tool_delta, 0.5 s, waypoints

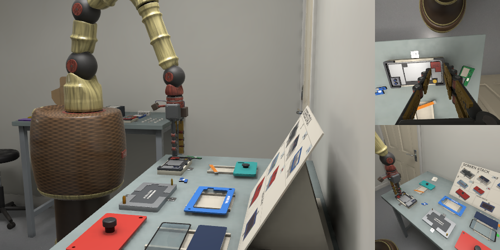R -47 332 1460, 1 100 0, 25 0 97, 33. Camera 389, 0 16 99, 100 2 0

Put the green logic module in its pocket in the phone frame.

R464591503500500538517
